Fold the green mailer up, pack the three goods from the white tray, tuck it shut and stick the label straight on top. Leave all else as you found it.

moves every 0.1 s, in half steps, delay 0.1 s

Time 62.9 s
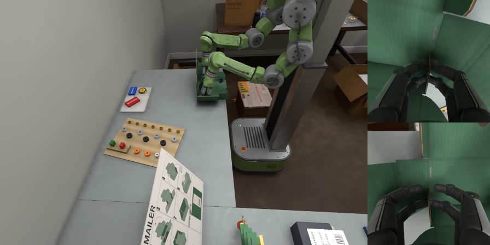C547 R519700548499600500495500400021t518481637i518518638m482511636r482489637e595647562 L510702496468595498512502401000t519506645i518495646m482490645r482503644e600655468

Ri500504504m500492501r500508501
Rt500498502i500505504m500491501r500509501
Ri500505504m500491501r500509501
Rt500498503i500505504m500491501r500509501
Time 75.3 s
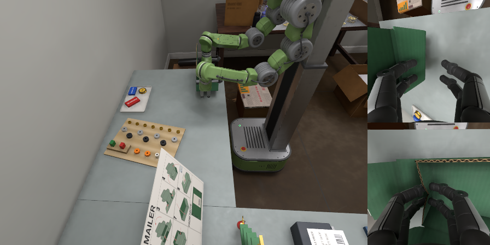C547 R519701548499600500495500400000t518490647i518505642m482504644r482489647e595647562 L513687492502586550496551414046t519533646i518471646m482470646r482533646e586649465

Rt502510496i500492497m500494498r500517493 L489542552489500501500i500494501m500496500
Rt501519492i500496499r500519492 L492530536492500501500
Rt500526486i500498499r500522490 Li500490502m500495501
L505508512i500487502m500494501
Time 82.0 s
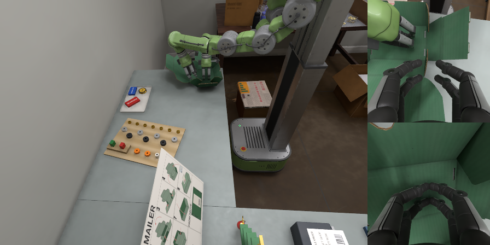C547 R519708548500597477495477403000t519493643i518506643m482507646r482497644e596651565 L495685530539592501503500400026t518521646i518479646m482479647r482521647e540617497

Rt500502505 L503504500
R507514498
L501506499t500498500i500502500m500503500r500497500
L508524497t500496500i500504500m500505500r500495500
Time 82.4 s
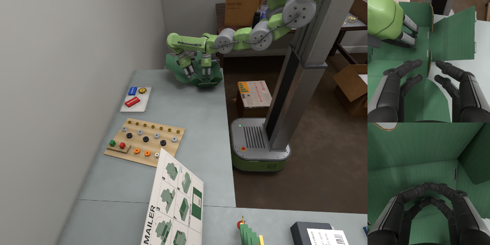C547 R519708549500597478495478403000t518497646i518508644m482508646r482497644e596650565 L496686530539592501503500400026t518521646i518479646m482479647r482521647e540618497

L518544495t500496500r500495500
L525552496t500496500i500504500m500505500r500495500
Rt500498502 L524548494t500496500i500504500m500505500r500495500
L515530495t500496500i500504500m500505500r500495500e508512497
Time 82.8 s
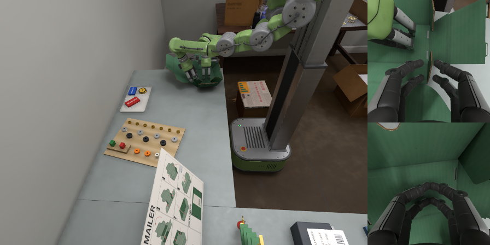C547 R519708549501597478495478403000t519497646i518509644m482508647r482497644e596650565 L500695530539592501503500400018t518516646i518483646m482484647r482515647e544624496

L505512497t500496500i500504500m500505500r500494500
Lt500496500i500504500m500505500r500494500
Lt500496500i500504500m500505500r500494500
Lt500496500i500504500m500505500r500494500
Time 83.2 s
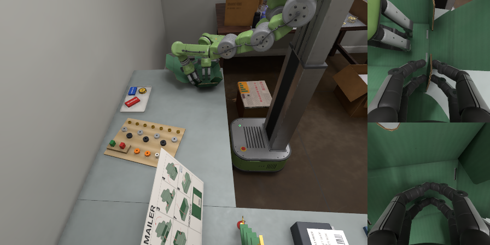C547 R519708549501597478495478403000t519497646i518509644m482508647r482497644e596650565 L501698530539592501503500400008t518512646i518487646m482490647r482509647e544624496

Lt500501500i500504500m500500499
Lt500501500i500504500m500500499r500499499
Li500505500
Li500505500
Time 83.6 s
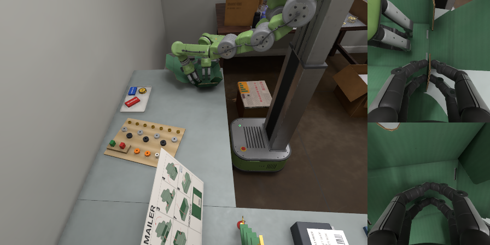C547 R519708549501597478495478403000t519497646i518509644m482508647r482497644e596650565 L501697530539592501503500400004t518511647i518492646m482489647r482506647e544624496

Lt500488494i500516491m500519491r500480490
Lt500475486i500531478m500535478r500464476
Lt500467478i500541465m500545465r500454462
L500496497r500456463
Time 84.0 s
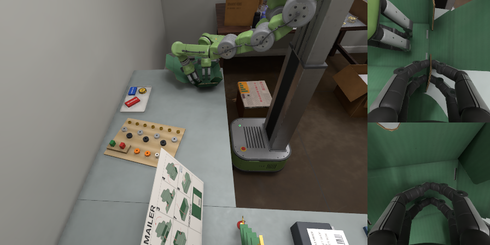C547 R519708549501597478495478403000t519497646i518509644m482508647r482497644e596650565 L501698530539592501503500400000t518508645i518496645m482492646r482504646e544624496

L500496494t500470480i500540467
Lm500543466
hold
hold
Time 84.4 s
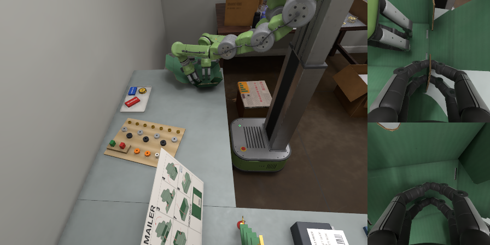C547 R519708549501597478495478403000t519498645i518509644m482508647r482497644e596650565 L501698529539592502504500400000t518508645i518496645m482492646r482504646e544625495

R508484499501494501500t500475501i500524498m500521497r500478499
R507452507503490503500t500469493i500524487m500525485r500470487 L501496499500500503500
R503426518504490504500t500475485i500522487m500523485r500473487 L510496501495496514500
R502418528506490502500t500489485i500508489m500511488r500490489 L521498503492494527500
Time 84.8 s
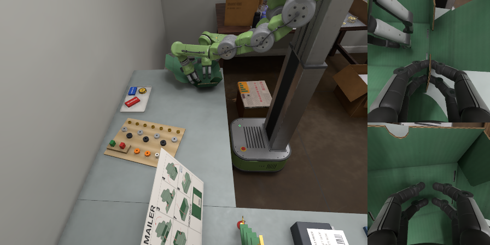C547 R520702550500598479500479402035t518474643i518525638m482523639r482480638e597648565 L500697529537593501504500400000t518508645i518496645m482492646r482504646e548627495

R501420541510494501500t500500491i500497496m500499495 L527498503492492533500
R500428554513498501500t500503497i500497499m500498499 L527500503494492534500
R497440564514500499500t500503498i500496500m500496500 L523502504492492536500
R494452570514500499500t500500501i500496499m500496499r500504499 L520504504492492536500
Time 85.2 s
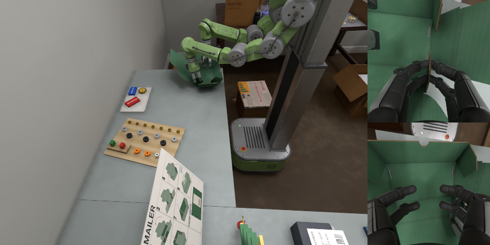C547 R520686560500599486503486401040t518471631i518527631m482527631r482475631e594641566 L505697530513599497510496401000t518508645i518496645m482492646r482504646e564639491

R493474574514500499500t500503500i500498500m500498500r500501500 L520506504494492534500
R493496574514500499500 L521508503495492536500
R493508574514500499500r500498500 L523506501498494536500
R496512568513500501500 L523508499498496536500
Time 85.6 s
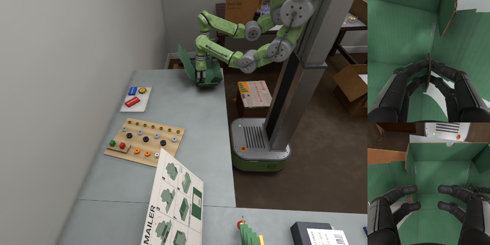C547 R518682577500600495503495400035t518474631i518525631m482525631r482476630e591638568 L508699531487599493518495402000t518508645i518496645m482492646r482504646e578647487

R498508541t500501499r500499500 L521510500498498536500
R501502514504500501500 L520512499498500538500
L520514499498500538500
L518514497499500534500
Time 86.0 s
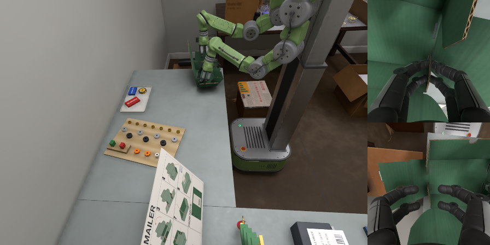C547 R517683585500600500503500400033t518475630i518525631m482525631r482475630e591639569 L511701531461592491520499402000t518508645i518496645m482492646r482504646e591653481

L511508499500500521500
hold
hold
hold
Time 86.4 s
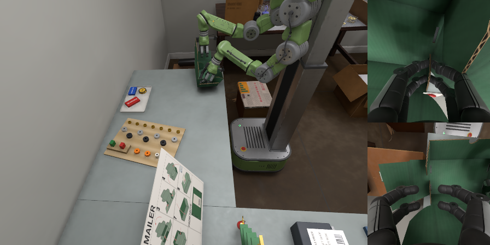C547 R517683584500600500503500400033t518475630i518525631m482525631r482475630e591639569 L513702531450586491520502402000t518508645i518496645m482492646r482504646e594654478

R501498499
hold
R504496496
Lt501471481i500539468m500543465r500456462
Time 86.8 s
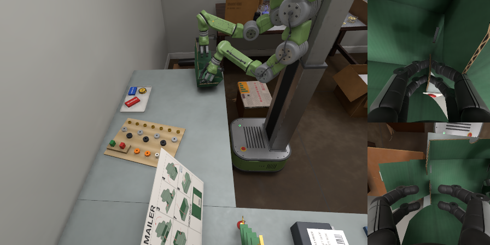C547 R517683584500600500503500400033t518475630i518525631m482525631r482475630e591639569 L513702531450586491520501402000t518508645i518496645m482492646r482504646e594654478

hold
hold
R503526497
R505550497e510518498
R505558497e513516498
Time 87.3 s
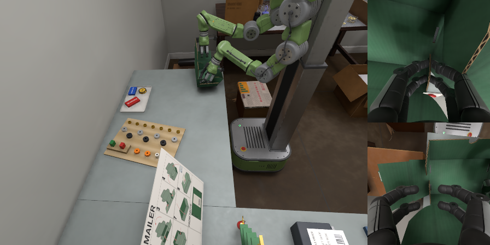C547 R518687584500600500503500400033t518475630i518525631m482525631r482475630e592641569 L513702531450586491520501402000t519508645i518496645m482492646r482504646e594654478

R505556497e510520498 Le500500500
R503550497
R501538499
R503522497
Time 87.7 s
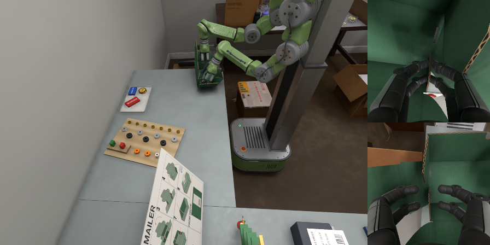C547 R518698584500600500503500400033t518475630i518525631m482525631r482475630e593645569 L513702531450586491520501402000t519508645i518496645m482492646r482504646e594654478

R501506499
hold
hold
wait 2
Rt500506504i500492503m500492503r500508503
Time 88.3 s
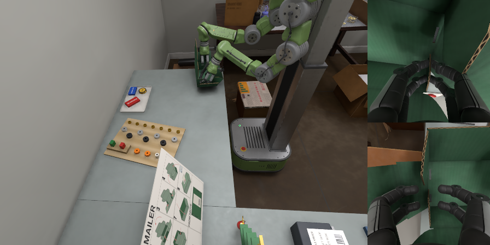C547 R518700584500600500503500400033t518475630i518525631m482525631r482475630e593645568 L513702531450586491520501402000t519508645i518496645m482492646r482504646e594654478

hold
Rt500505504i500492503m500492503r500508503
Rt500502503i500496504m500492503r500508503
Ri500499504m500492503r500508503
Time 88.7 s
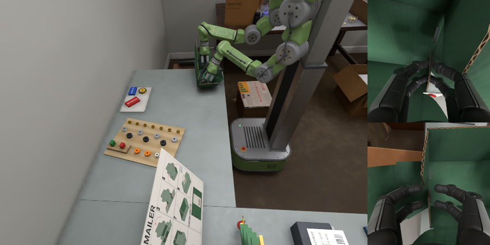C547 R518700584500600500503500400020t518481635i518517635m482517635r482483634e593645568 L513702531450586491520501402000t519508645i518496645m482492646r482504646e594654478

Rt500499502i500502504m500492502r500508502
Rt500499502i500504504m500492502r500508502
Rt500498502i500505504m500492501r500508501
Rt500498502i500505504m500492501r500508501
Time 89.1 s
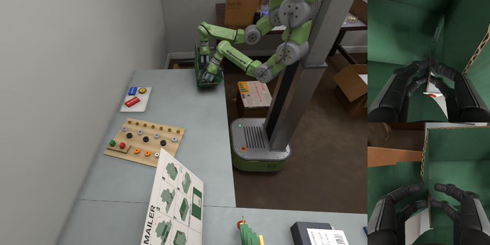C547 R518700584500600500503500400024t518480638i518520640m482508638r482492637e593645568 L513702531450586491520501402000t519508645i518496645m482492646r482504646e594654478

Rt500499502i500505504m500492501r500508501
Rt500499502i500505504m500491501r500509501 Lt500472482i500539469r500456461
Rt500499502i500505504m500491501r500509501 L501498499
R503502497t500496504i500505503m500491501r500509501 L501498496
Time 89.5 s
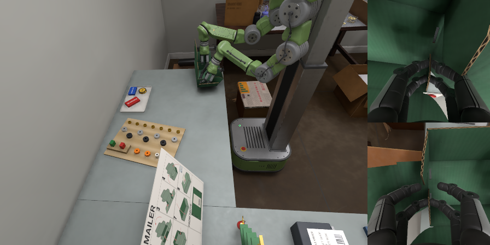C547 R518700584499600500503500400032t518479641i518527645m482507643r482493642e593645568 L513702531450586491520501402000t519508645i518496645m482492646r482504646e594654478

R503504487t500490506i500503502m500490499 L498498487500502503500
R501506474501502499500m500489497r500511497 L494498476
R500508460500504497500 L492500461499502501500
R500508449499504499500 L489500450499504501500
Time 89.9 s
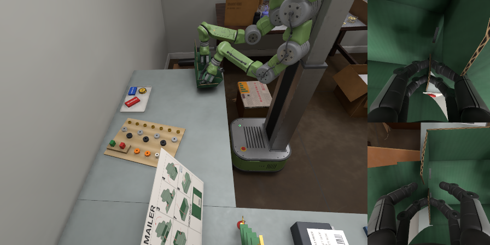C547 R517699579499600501502501400044t518469646i518530647m482507645r482493645e593645568 L512702527450586492518501402000t518507645i518495645m482492646r482504646e596655476

R499508443499504499500 L487498443500504503500
R499508443500504497500 L488498444500504503500
R499508443500506497500 L487498446499504501500
R498508445 L487498446499504501500
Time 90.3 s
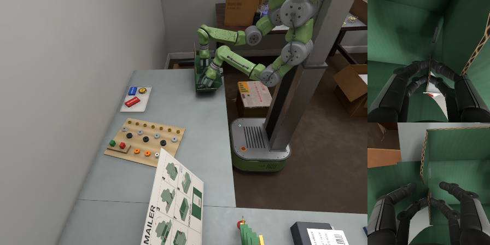C547 R516699568499600501499501400045t518469647i518530647m482507645r482493645e593646565 L509702515450586494515501401000t518508645i518496645m482492646r482504646e599655470

R498508445499504499500 L487498446500504503500
R499508443499506499500 L487498446500504503500
R499508443 L488500444499504501500
R500508446500504497500 L488498447499504501500
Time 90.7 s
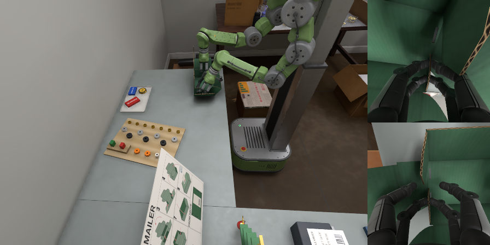C547 R515699556499600501496500400045t518469647i518530647m482507645r482493645e592646563 L506702504450586496511502401000t518508645i518496645m482492646r482504646e603655467

R500508455500504497500 L490498457
R501508469 L493498469500502503500
R503508484 L496500483t500472482m500544464
R505508494
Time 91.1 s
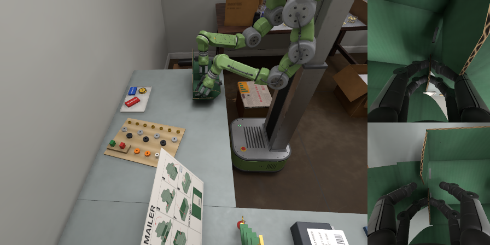C547 R514699549499600501494501400045t518469647i518530647m482507645r482493645e590646561 L504702497450586497509502400000t518508645i518496645m482492646r482504646e605655466

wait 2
R506510500 Lt500478487i500531479m500536475r500464472
R506512500 Lt500492497i500512495m500514494r500486493
Lt500501500i500500501m500500501r500501500
Lt500501500i500499500m500499500
Lt500502499i500499499m500499499r500501499
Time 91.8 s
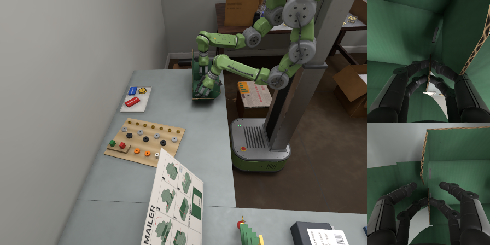C547 R514699549499600501494500400045t518469647i518530647m482507645r482493645e590646561 L504702497449586497510502400000t518509646i518494646m482490647r482506647e605655466

L503496500t500502499i500498499m500499499r500501499
L516476500t500506500i500493500m500495499r500507500
L527456500t500512501i500484501m500488500r500517500
L534446498498504493500
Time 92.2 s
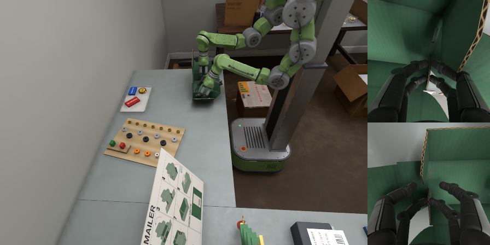C547 R514699549499600501494500400045t518469647i518530647m482507645r482493645e590646561 L506699497449586496510502400008t518514645i518490645m482487646r482509646e607655465

L536442492498510485500i500490501r500511501
L539442486500516476500
L540446482500518470500
L546464485498516472500t500500501
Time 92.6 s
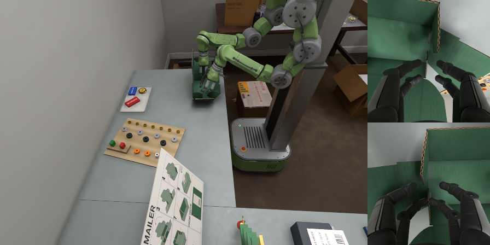C547 R514699549499600501494500400045t518469647i518530647m482507645r482493645e590646561 L515687495460591500501501400029t518523646i518478647m482477646r482523647e607652465

L553486488498512475500
L555506492499506480500
L551516494499502486500
L532512497
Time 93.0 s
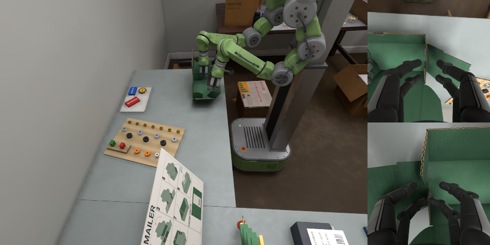C547 R514699549499600501494500400045t518469647i518530647m482507645r482493645e590646561 L526685492475597502494500400029t518523647i518478647m482477646r482523647e610650464

hold
hold
hold
hold
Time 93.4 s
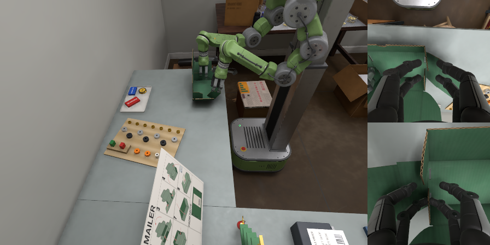C547 R514699549499600501494501400045t518469647i518530647m482507645r482493645e590646561 L529686492477597502494500400029t518523647i518478647m482477646r482523647e611649464

hold
L501502501
hold
hold
hold
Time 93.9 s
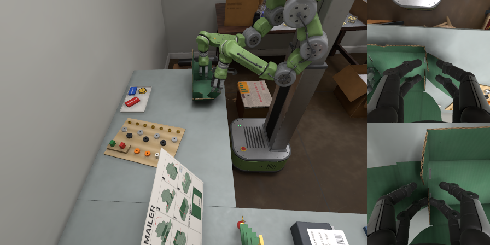C547 R514699549499600501494501400045t518469647i518530647m482507645r482493645e590646561 L529686492477597502494500400029t518523647i518478647m482477646r482523647e611650464

L495520503t500494500i500505500m500505500r500494500
L489540503500500497500
L489548503t500494500i500505500r500494500
L489544503500500497500t500494500i500505500m500505500r500494500
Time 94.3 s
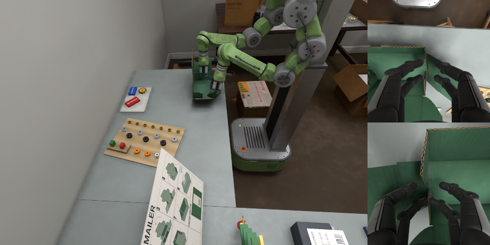C547 R514699549499600501494501400045t518469647i518530647m482507645r482493645e590646561 L527693493478598501494500400019t518517647i518482647m482481646r482518647e609651464

L495528503t500494500i500505500m500505500r500494500
Lt500494500i500505500r500494500
Lt500494500i500505500m500505500r500494500
Lt500494500i500505500m500505500r500494500
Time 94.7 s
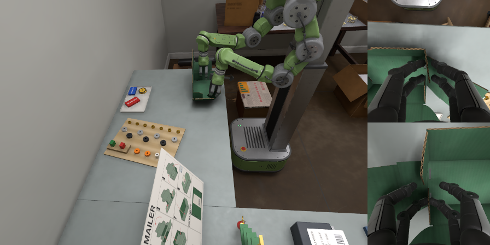C547 R514699549499600501494501400045t518469647i518530647m482507645r482493645e590646561 L526697493479598501494500400007t518510647i518487647m482486646r482512647e609652465

Lt500494500i500505500m500505500r500494499
Li500500499m500505500r500498499
Li500500499m500505500
Lm500505500
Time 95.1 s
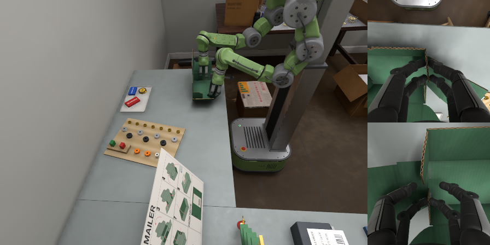C547 R514699549499600501494500400045t518469647i518530647m482507645r482493645e590646561 L526697493479598501494500400002t518505647i518487647m482491647r482509647e609652465

Lt500494497i500510496m500508497r500491496
Lt500481489i500528485m500524485r500472484
Lt500470479i500542471m500538471r500458469
Lt500468476i500545466m500542465r500455464
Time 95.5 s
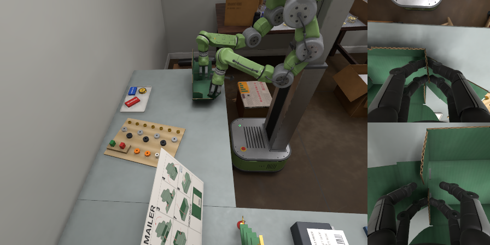C547 R514699549499600501494500400045t518469647i518530647m482507645r482493645e590646561 L526697493479598501494500400000t518502646i518489646m482494646r482507646e609652465

Lt500469477m500541466r500457465
hold
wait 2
L490502502495506482500
L478504504491510465500
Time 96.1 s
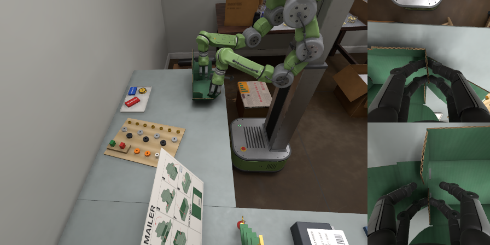C547 R514699549499600501494500400045t518469647i518530647m482507645r482493645e590646561 L526697493481598501494500400000t518502645i518490646m482494645r482506645e605652466

L472504507490512457500
L474506509490512457500
L475508507492512458500
L476510508495512458500
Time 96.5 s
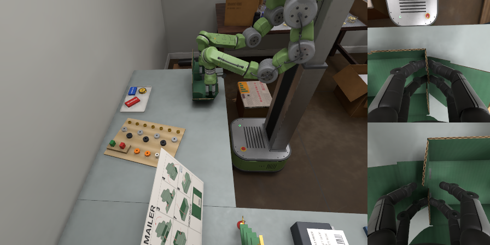C547 R514699549499600501494500400045t518469647i518530647m482507645r482493645e590646561 L521698495511599495484496401000t518502646i518490646m482494645r482506645e583645474

Re500504500 L476514506496510456500e397442529
Re500506500 L480514504496506459500e402436526
L490508502497502476500
L501504501499500492500
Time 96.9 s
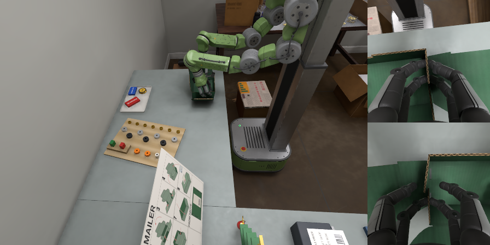C547 R514699549499600501494501400045t518469647i518530647m482507645r482493645e590647561 L517700495540591490477499403000t519502646i518490646m482494645r482506645e564634479

hold
L504500501
hold
Rt500509500i500492500
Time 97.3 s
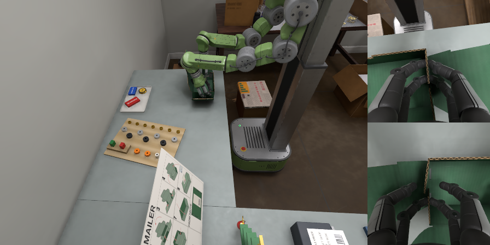C547 R514700549499600501494500400045t518469647i518530647m482507645r482493645e590647561 L517700496541591490477500403000t519502646i518490646m482494645r482506645e564634479

Rt500520500i500485498
Rt500520500i500483496
Rt500519498i500483495
Ri500485495
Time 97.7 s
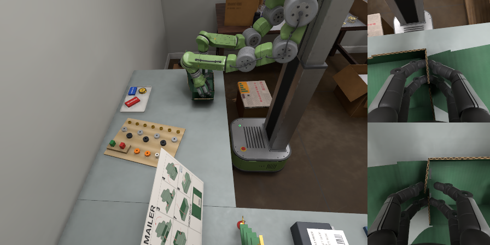C547 R514700549499600501494501400008t518490647i518513644m482507645r482493645e590647561 L517701496541591490477500403000t519502646i518490646m482494645r482506645e564634479

Ri500486496
Rt500504499i500487496
Rt500506497i500486495
hold
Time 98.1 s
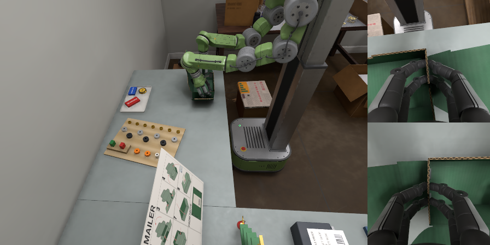C547 R514699549499600501494501400000t518492647i518506643m482507645r482493645e590647561 L517701496541591490478500403000t519502646i518490646m482494645r482506645e564634479

Rt500505498
Rt500509496
Rt500512494
Rt500516492i500489495
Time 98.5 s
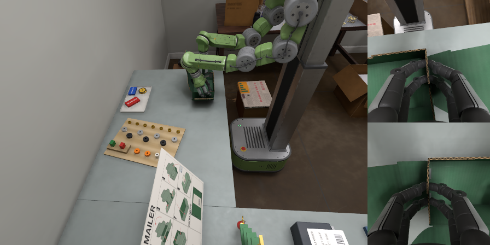C547 R514699549499600501494501400000t519492646i518506643m482507645r482493645e590647561 L517701496541591490478500403000t519502646i518490646m482494645r482506645e564634479

Rt500519490 Li500543468r500458466
Rt500521489
hold
hold
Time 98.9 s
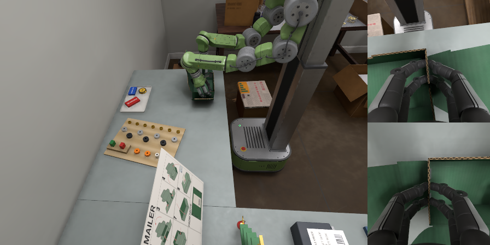C547 R514699549499600501494501400000t518496645i518509644m482507645r482493645e590647561 L517701496541591490478500403000t519502646i518490646m482494645r482506645e564634479

hold
R504512501 Lt500477485i500533480m500532479r500468479
R504514501 Lt500493497i500511496m500510496r500489496
Lt500501500i500499500m500499500r500501500
R504514501 L501496499500498503500t500501500
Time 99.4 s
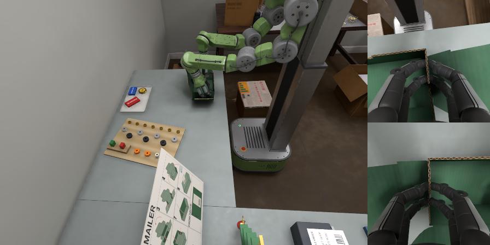C547 R514700549499600501494500400000t518496645i518509644m482507645r482493645e590647561 L517700496541591491478500403000t519503646i518489646m482493646r482507646e564634479

L501470496502488515500t500502499i500499499m500499499r500501499
L498438490506478529500t500502499i500499499m500499499r500501499
L493416481509478535500t500509500i500495500m500494500r500505500
L485412468515484535500t500514501i500487500m500487501r500513500
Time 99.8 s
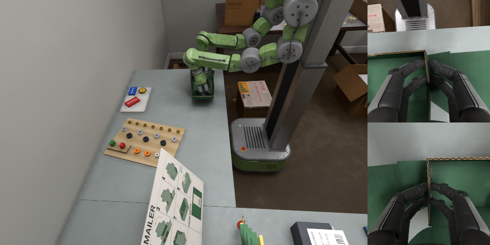C547 R514700549499600500494500400000t518496645i518509644m482507645r482493645e590647561 L516692494527596497488500401003t518506646i518487646m482491645r482509646e575635474

L479418457519492533500t500518501i500483501m500483501r500518501
L474428448522496530500t500519501i500481501m500481501r500519501
L475464429529498518500t500515500m500486500r500514500
L475504414536498508500i500493500m500491500r500508500
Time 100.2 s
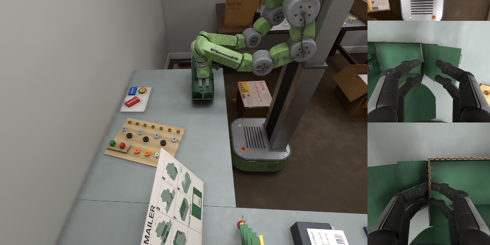C547 R514700549499600500494500400000t518496645i518509644m482507645r482493645e590647561 L511675485504599513493514401042t518527647i518469647m482473647r482527647e582636468

L476530407540498500500i500499500
L479540406540500498500i500502500
L482544409540500498500
L484542416537500498500
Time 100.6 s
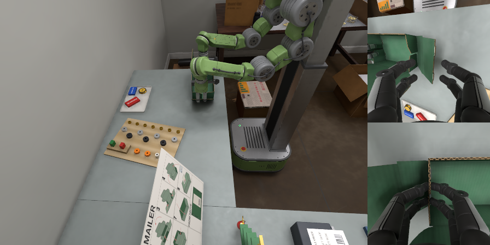C547 R514700549499600500494500400000t518496645i518509644m482507645r482493645e590647561 L506682466504591542493542410051t518533647i518466647m482467647r482532647e576639458

L490526448523500499500
L497506482
L501498501
hold
